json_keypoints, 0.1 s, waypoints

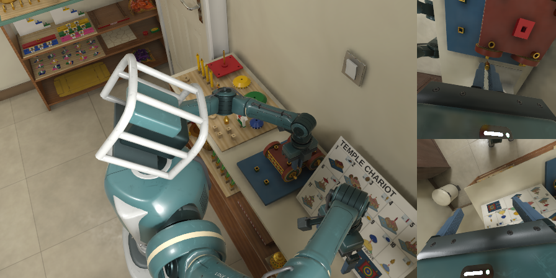R 392 -277 345, 0 0 -100, 0 100 0, 110. L 502 107 137, -2 1 -100, 99 15 -1, 10. Base. Camera 60 -592 1238, 13 64 -76, 95 -30 -9
{"right": {"points": [392.3, -276.8, 464.9, 392.3, -341.8, 344.9, 392.3, -211.8, 344.9]}, "left": {"points": [503.5, 106.6, 257.3, 516.6, 109.6, 137.1, 486.7, 105.0, 137.5]}, "base": [0.0, 0.0, 0.000]}

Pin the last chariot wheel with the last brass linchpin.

{"right": {"points": [392.2, -276.8, 464.7, 392.1, -341.7, 344.6, 392.1, -211.7, 344.7]}, "left": {"points": [503.1, 108.0, 243.7, 512.0, 109.9, 123.6, 492.0, 106.8, 123.8]}, "base": [0.0, -0.2, 0.000]}
